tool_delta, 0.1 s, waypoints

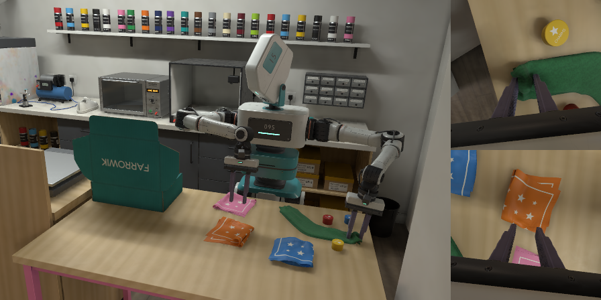R 74 635 1296, -5 98 -21, -97 0 26, 41. L 521 732 1211, -10 99 2, -96 -10 27, 32. Base. Camera 747, 1 32 95, 100 -4 0

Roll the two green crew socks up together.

R500500500500500498500 L500510504500501500481 B500500500
